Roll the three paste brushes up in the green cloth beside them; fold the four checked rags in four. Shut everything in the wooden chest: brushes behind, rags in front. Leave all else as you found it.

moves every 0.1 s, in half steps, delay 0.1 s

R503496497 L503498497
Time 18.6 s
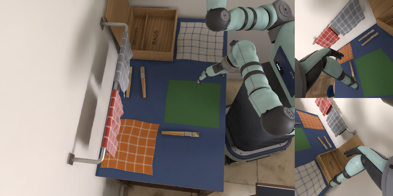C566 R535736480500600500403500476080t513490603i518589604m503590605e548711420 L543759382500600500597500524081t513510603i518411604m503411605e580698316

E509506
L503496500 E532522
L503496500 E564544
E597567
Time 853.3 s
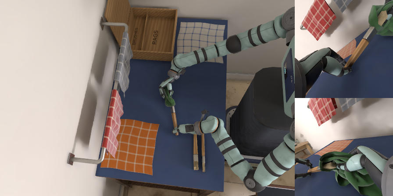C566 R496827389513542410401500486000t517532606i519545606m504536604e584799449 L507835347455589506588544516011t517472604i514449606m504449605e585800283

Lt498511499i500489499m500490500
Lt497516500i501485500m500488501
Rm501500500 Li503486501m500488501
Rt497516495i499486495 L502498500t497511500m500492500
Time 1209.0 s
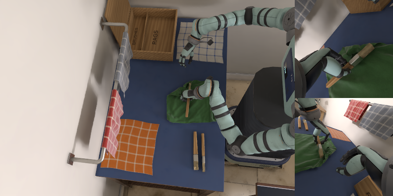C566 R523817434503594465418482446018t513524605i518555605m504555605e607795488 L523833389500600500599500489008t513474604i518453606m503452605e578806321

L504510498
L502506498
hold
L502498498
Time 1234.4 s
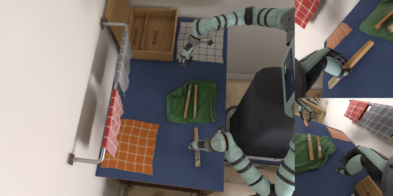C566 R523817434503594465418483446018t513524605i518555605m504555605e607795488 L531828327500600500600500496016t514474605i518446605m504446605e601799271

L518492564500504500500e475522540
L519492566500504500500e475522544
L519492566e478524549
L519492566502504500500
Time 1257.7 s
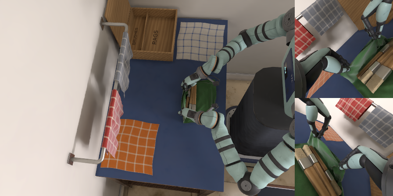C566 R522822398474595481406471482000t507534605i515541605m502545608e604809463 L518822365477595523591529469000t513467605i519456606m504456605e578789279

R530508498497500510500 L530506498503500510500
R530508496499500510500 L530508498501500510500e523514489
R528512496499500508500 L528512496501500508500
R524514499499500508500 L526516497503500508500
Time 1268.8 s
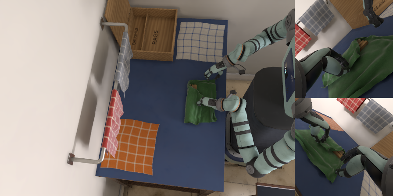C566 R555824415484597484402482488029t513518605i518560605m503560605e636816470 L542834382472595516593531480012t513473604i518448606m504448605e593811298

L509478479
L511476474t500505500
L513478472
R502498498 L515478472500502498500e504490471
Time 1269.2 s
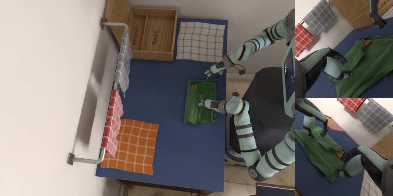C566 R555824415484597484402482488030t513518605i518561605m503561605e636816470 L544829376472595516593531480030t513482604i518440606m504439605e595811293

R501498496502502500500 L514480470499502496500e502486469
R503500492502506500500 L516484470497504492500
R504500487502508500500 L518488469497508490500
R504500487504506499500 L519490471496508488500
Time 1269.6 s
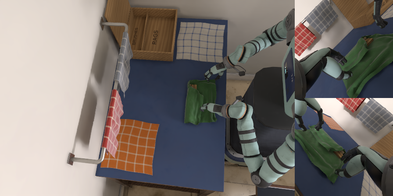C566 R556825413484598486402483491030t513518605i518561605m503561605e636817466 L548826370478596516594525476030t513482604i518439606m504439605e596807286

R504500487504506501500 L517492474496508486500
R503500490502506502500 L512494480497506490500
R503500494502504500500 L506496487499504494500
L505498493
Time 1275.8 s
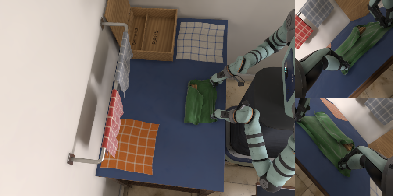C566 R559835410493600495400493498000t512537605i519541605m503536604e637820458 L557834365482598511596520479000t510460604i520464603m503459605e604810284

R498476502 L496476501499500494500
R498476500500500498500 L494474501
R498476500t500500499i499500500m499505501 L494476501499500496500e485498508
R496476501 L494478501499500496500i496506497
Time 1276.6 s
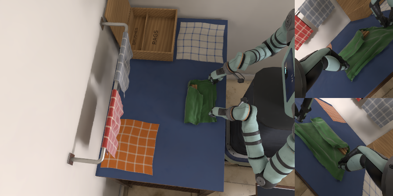C566 R558828410495600494400494498000t513536605i518543606m504540605e634821454 L554827365488599510597514479000t510459604i517461605m503458605e600810287

Lt502503500i501498501
Rt500504499 Lt501503500
Li501498501
Rt500503499i500497499 Lt500504500i501497501
Ri500498499 Li502497501m499499500
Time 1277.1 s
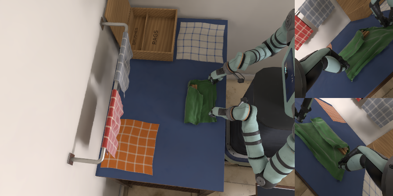C566 R558828410495600494400494498000t512536605i518543606m504541605e634821454 L554827365488599510597514479000t511460603i518461604m503458605e600810287

Rt500502499 Lt500503500
Rt500503499i500497499 Lt500501500i502498501m499500501
Rt500504498 Lm500500501
Lt499501500
Li501497501
Li501497501
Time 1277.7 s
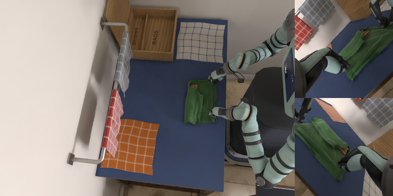C566 R558828410495600494400494498000t512536604i518543606m504541605e634821454 L554827365488599510597514479000t511460602i520460605m502458606e600810287

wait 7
Rt500503499
hold
hold
hold
hold
hold
Li499500500
Li501500500
R500498500500500498500t500500499i500501500m500503500 L500498500498500498500t499504501i500497501m500497500
Rt499490500i501509501m500510501 L498500502498500496500t499513501i501490502m499490501
R498500500502500498500t499482500i501513500m500517501 L496502502499500496500t498521502i500482502m499482502
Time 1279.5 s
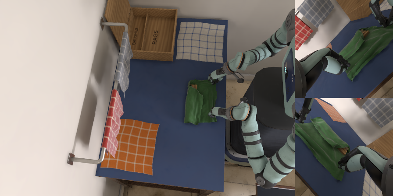C566 R557828410495600494400495498000t512534604i519545606m504544605e634821454 L554827365489599509597512479000t510464603i521456606m502455606e600810288

R496504501t500482500i500517500m500513500 L496502502497500494500t500520501i500484500m500484500
R496504501500500498500t500488500m500511500 L494504503497500492500i500486500
R496502501499500496500 L494504503497500490500t501505500i499490499m501496499
R496502501499500496500i499502499 L494504503497500490500t501501500i498496498
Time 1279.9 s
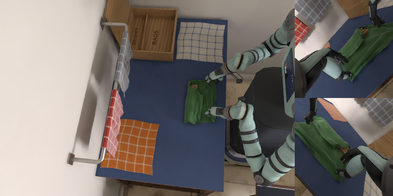C566 R556829410498600495400498498030t512517604i519561606m504559605e633821453 L553829366495600507598506479031t510483604i520439607m502439606e598811290

R496504501 L494504503497500492500m501500500
R498504500500500498500t500500501 L494504503497500494500t501500501
R500504500t501501501i500499500 L496504501497500494500
R500504500500500498500 L500506500t501500500m500500499
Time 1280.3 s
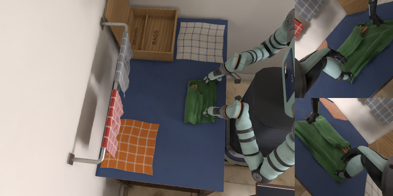C566 R555831410500600494400500498031t512517605i518561605m504560605e632821453 L551830366501600505598500479032t511483604i519439605m503439606e597811292

R500504500 L502506500t502499500i499501500m501500499
R502504500 L502506500
R502506500 L502506500
R502508500 L502506500
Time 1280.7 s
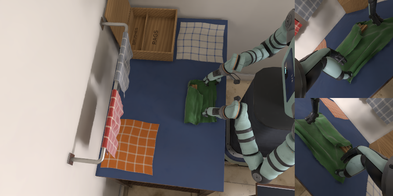C566 R555832410500600494400500498030t513518605i518561605m504560605e632821453 L551832366501600505598500479030t513482604i518440605m504439605e597811292

R502510502 L502508500
R502512500 L502512500
R502512500 L502512502
R502510500 L500510500
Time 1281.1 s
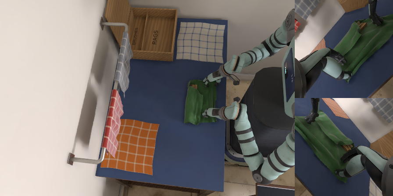C566 R555835410500600494400500498030t513518605i518561605m504560605e633820455 L551835366501600505598500479030t513482604i518440605m504439605e598811291

R502506500 L500508500
R502502500
hold
hold
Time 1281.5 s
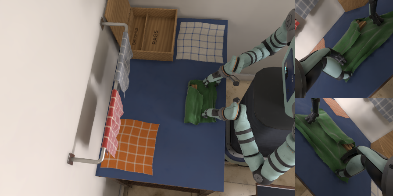C566 R555836410500600495400500498030t513518605i518561605m504560605e633820455 L551836366501600505598500479030t513482604i518440605m504439605e598811291

Rt500505499i500496500m500497500 Lt500497500i500504500m500503500
Rt500506499i500495500m500496500 Lt500496500i500505500m500504500
Rt500506500i500495500m500496500 Li500505500
Ri500495500m500496500 Lt500496500i500505500m500504500
Rt500503500i500495500m500496501 Lt500496500i500505500m500504500
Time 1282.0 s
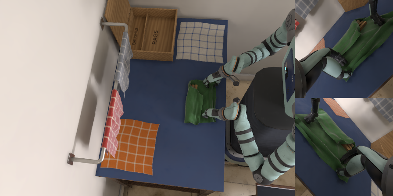C566 R555836410500600495400500498020t513523604i518556605m504557605e633820455 L551836366501600505598500479023t513479604i518445605m504443605e598811291

Rt500504500i500495500m500496501 Lt500496500i500505500m500504500
Rt500505500i500494500m500496501 Lt500496500i500506500m500504500
Rt500504500i500494500m500495500 Lt500496500i500506500m500504500
Rt500505500i500494500m500495500 Lt500496500i500506500m500504500
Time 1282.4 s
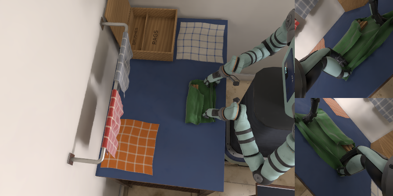C566 R555836410500600495400500498011t513527605i518550606m504551605e633820455 L551836366501600505598500479014t513476604i518451606m504447605e598811291

Rt500505500i500494500m500495500 Lt500495500i500507499m500504500
Rt500505500i500494499m500496500 Lt500495500i500507499m499504500
Rt500505500i500493498m500495500 Lt500495500i500506499m499504500
Rt500506499i499494498m500495500 Lt500495500i500505499m500504500
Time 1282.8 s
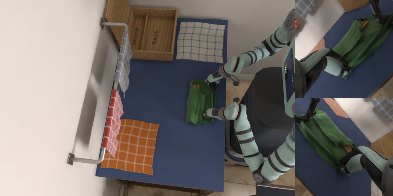C566 R555836410500600494400500498001t513531605i518544606m504546605e633820455 L551836366501600505598500479004t513472605i518458605m503452605e598811291

Rt500507499m500495500 Lt500494500m500505500
Rt500502499i499499500m500495500 Lt500498499m500505500
R500502502t500504499m500498500 Lm500505500
Rt500509497i499495498m500498499 Lt500499499m500505500
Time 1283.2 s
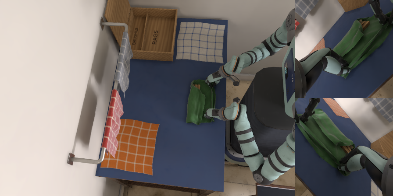C566 R555836410500600494400500498000t513531605i518544606m504541606e633820455 L551836366501600505598500479000t513471605i518459605m503457605e598811291

Rt501514496i499492497m500498498 Lt500493498i499502499m500500499
Rt501516495i499491497m500497498 Lt500489497i499504498m500500499
Lt501485496i499507497m501501498
hold
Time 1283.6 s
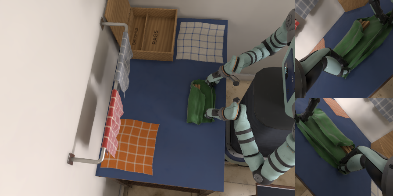C566 R555836410500600494400500498000t513533605i518543606m503542605e633820455 L551836366501600505598500479000t513470605i518459605m503459605e598811291

Ri499490496
Lm500502499
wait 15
R500498500t501517494m500496498 L500498500t501486495i498510496m500503499
R500494502t501518494i499489496 L500494500t501485495
R498486502502500498500t501518493m501495498 L498486500500500498500t501484494m500503498e488498504
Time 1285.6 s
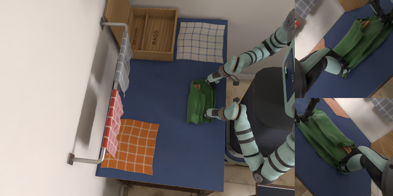C566 R555836410501600494400500498000t513532606i517542605m503541605e633820455 L551836366501600505598500479000t513469605i518458605m504459605e598811291

R496478501t502519493e483500492 L496476501499500496500i499511495m500503498e485496506
R496474501499500496500 L496474499
R496474502 L496474499500500498500
R496474502499500496500e481498490 L496474501498500496500
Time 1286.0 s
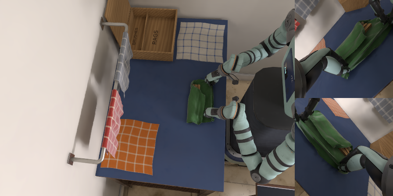C566 R554832410503600495400503498000t512533605i515543606m504541605e630821452 L550832366504600505598497479000t512469605i517458605m503459604e595811292

R496476502e475496497 L494476501498500496500
R498482502502500498500e480496505 L496482501
R498488502e483496506 L498488498500500498500
Re491498505 L500492498
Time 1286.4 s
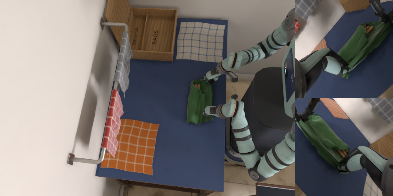C566 R553828410505600495400505498000t512533605i515543606m504541605e625820452 L549828366506600504598495479000t512469605i517458605m503459604e593811295

R502496502
hold
hold
R498496500500500498500 L498496500
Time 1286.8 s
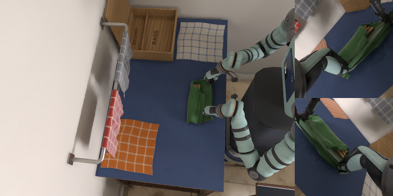C566 R553827410505600495400505498000t512533605i515543606m504541605e625820452 L549827366507600504598494479000t512469605i517458605m503459604e593811295

R494492501 L494492499500500498500
R488488502499500496500e477494497 L488488500499500496500
R484486502501500492500e467492498 L482486500497500494500
R480484503501500492500e461490495 L478484501497500492500
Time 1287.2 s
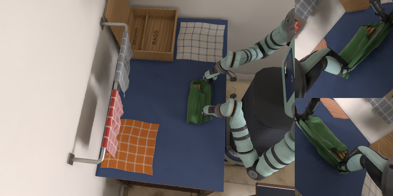C566 R551826410508600495400508498000t512533605i515543606m504541605e620819451 L547826366509600504597492479000t512469605i517458605m503459604e590810297

R478482503501500492500e461490495 L478482501499500492500
R478484503499500492500e461488495 L476482501499500492500
R476484503499500492500e459486497 L476484501497500490500
R474486503501500492500e454482506 L474486501497500490500
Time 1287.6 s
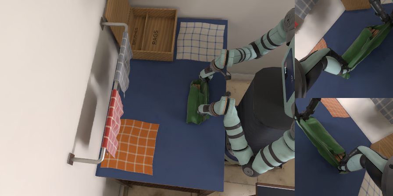C566 R546823411515599495401514498000t512533605i515543606m504541605e612816449 L541823367515599502597485479000t512469605i517458605m503459604e585808300

R474488503501500490500e452476516 L472488502499500492500
R474488503501500490500e454474520 L472488502499500492500
R472490504501500492500e459476511 L474490501497500492500
R472494504501500492500e465478507 L474494501497500492500
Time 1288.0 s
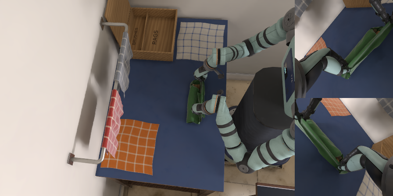C566 R540821411522597495402522498000t512533605i515543606m504541605e602811452 L535821367522597501595478479000t512469605i517458605m503459604e579805303

R474498503499500492500e465478509 L472498500497500490500
R474502503499500492500e466476516 L472500500499500490500
R472504504499500492500e469476510 L474504501499500492500
R472504504499500492500 L474506501497500494500
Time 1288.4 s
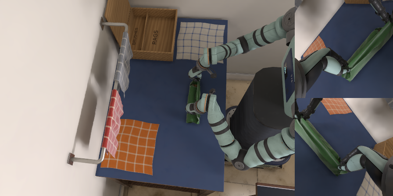C566 R534821412528596495404528498000t512533605i515543606m504541605e595807454 L529821367530596499593471480000t512469605i517458605m503459604e575802306

R474506503501500492500 L474506501497498492500
R476510503501500492500 L474508501499500492500
R476512503499500492500 L474510501499500494500
R476514503499500492500 L476514501497500494500
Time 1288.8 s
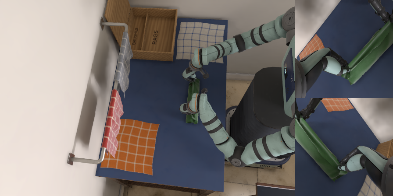C566 R528823412535594496406535498000t512533605i515543606m504541605e590803453 L523823368535593498592465480000t512469605i517458605m503459604e571799309

R478514503501500494500 L478516501497500492500
R480514505501500494500 L480514501499500492500
R482514504499502494500 L484512500499500494500
R488510502499502496500 L488510500
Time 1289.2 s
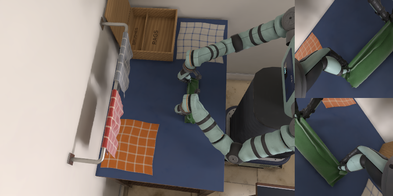C566 R523827413541591495409541498000t512533605i515543606m504541605e587800451 L518827368541591497589459481000t512469605i517458605m503459604e569797312

R494506501502500498500 L492506499498500498500
R498502500
hold
L502498500
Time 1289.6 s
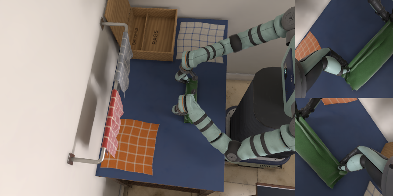C566 R521828412542591496409542499000t512533605i515543606m504541605e586800450 L516828368543590496588457481000t512469605i517458605m503459604e568797313

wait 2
R500498502 L500498498
R498500502 L498500498
R496502502 L494500501
R492502503 L490502501
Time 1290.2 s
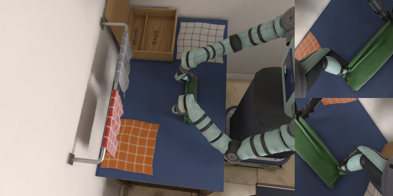C566 R520829413542590496409542499000t512533605i515543606m504541605e585799450 L516829368543590496588457481000t512469605i517458605m503459604e568796314

R490502503 L490502499
R490502503 L490504499
R490504501 L490506501
R492506501 L490506501
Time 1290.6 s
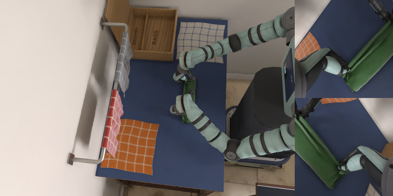C566 R518830413542590496409542499000t512533605i515543606m504541605e584798450 L513830369543590496588457481000t512469605i517458605m503459604e567796315

R492506503 L490506499
R492506503 L492504499
R496504501 L496502499
R498500500 L498502498
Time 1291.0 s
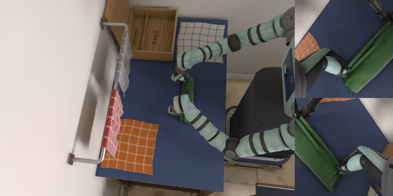C566 R516832413542590496409542499000t512533605i515543606m504541605e583797449 L511832369543590496588457481000t512469605i517458605m503459604e566795316

R500498502
hold
hold
R498498502t502518493 L500498498
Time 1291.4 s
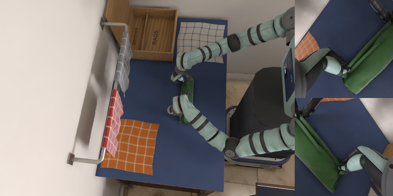C566 R515832413542590496409542499000t512533605i515543606m504541605e583797449 L510832369543590496588457481000t512469605i517458605m503459604e566795316

R496500502t502512495i501493497m500499498 L496500499t502489496i500506497m500500499
R494500501t501502498i502502499m499506499 L494502499t501498498i501497499m500494500
R492500503t500495499i502508500m499510500 L492502501t501504500i501490501m500490501
R492502503t500493500i501509500m500510501 L492502501t500506500i500491500m500490501
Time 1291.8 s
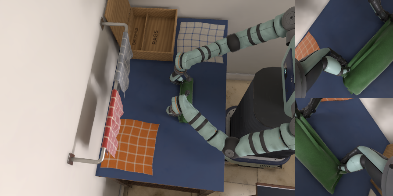C566 R514833414542590496409542499001t513533604i517546605m503546604e582796449 L509833369543590496588457481002t513468604i518454605m503453605e565794317

R494502501t500492500i501508500 L494500501t500506501i500493500m500494501
R494500499t500496500i500503500 L494500501t500503500
R492500501t500499500 L492502501i500499500
R492502501i500499500 L492502501
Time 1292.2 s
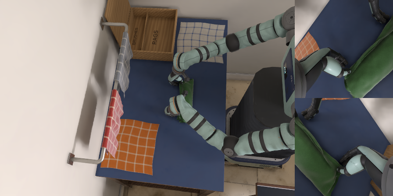C566 R511834414542590496409542499014t513526604i518553606m504553606e581795448 L506834369543590496588457481014t513474604i518447605m503448606e564793318

R492502501 L492500503
R492500501 L492500503i500501500
R492498503 L492498501
R492498501 L492498499
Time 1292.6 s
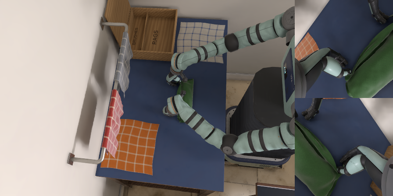C566 R509835414542590496409542499013t513526605i518552605m504553606e579793448 L504835370543590496588457481013t513474604i518448605m503448606e563792320

R492498501e488486504 L492498501
R492496501e487482508 L492498501
R492496503e486482504 L492496501
R494496503 L494494501
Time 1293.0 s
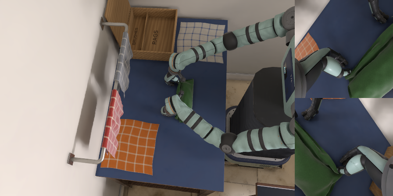C566 R507835414542590496409542499013t513526605i518552605m504553606e577790449 L502835370543590496588457481013t513474604i518448605m503448606e562790321

R496496501 L496496501
hold
R502496500
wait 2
R500492500 L500490500
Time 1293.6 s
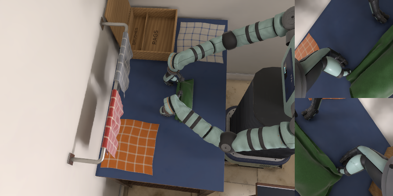C566 R506835415542591496409542499013t513526605i518552605m504553606e576789448 L501835370543590496588457481013t513474604i518448605m503448606e561790321

R498484502 L496484501
R495476505498498502500 L494476503
R495470507499496504500 L495470505502500502500
R504470512497494506500 L501470508503500506500
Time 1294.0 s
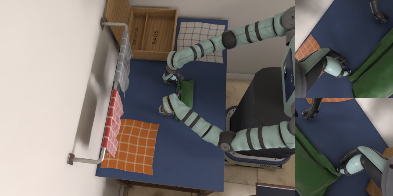C566 R504831415541591496409541497013t513526605i518552605m504553606e575788449 L499831371542591497589458481013t513474604i518448605m503448606e560788322

R512474515493490511500 L509474511503500508500
R518478518490484517500 L518478514505502509500
R523478521488482520500 L522478515505502509500
R525480523488482520500 L522480515505502509500
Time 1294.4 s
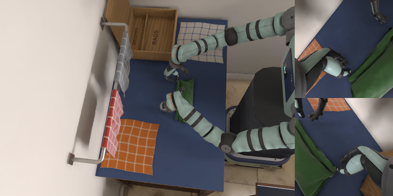C566 R507826419530595493405529485013t513526605i518552605m504553606e581793458 L502826374536593499591465479013t513474604i518448605m503448606e562790320

R527482521488482520500 L522482515505502509500
R525482521490484519500 L524482515505502509500
R525482521490484519500 L524482515505502509500
R523482519488482520500 L522482513505502509500
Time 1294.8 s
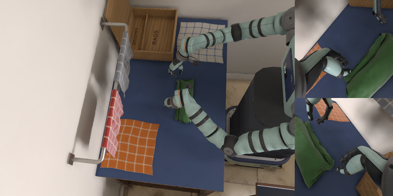C566 R513822425514598488406510469013t513526605i518552605m504553606e591798467 L507822378527596503594474476013t513474604i518448605m503448606e564793318

R520484518490484517500 L520484512505502509500
R516488514494488513500 L515486510
R511492507495492507500 L511490507502500504500
hold
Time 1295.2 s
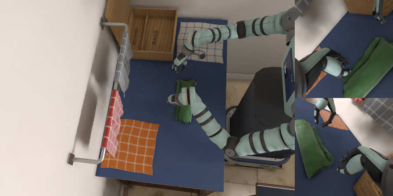C566 R515820427507599484408500461013t513526605i518552605m504553606e597801471 L509820380523597505594479475013t513474604i518448605m503448606e566795317

R502496500
R502496500500500500500
hold
Rt500498500i500503500m500502500 L504496498t500503500i500496500m500497500
R501496494502504498500t500492500i500508500m500508500 L505496491504498499500t500509500i500491500m500491500
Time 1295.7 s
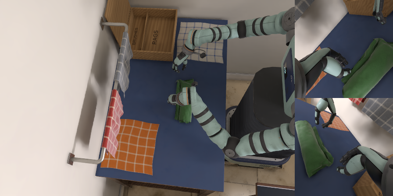C566 R515820427507598484408500461014t513526605i518553605m504553606e597801472 L509820380523597505594479475014t513474604i518447605m503447606e566795317

R500494486501508494500t500487500i500513500m500513500 L506496485506498501500t500514500i500486500m500486500
R497490478502510488500t500483500i500517500m500516500 L509494477510496501500t500517500i500483500m500484500
R496488472502512484500t500482500i500518500m500518500 L512492468514494500500t500518500i500482500m500483500
R496486470502514484500t500481500i500518500m500518500 L512492466516494500500t500519500i500482500m500482500
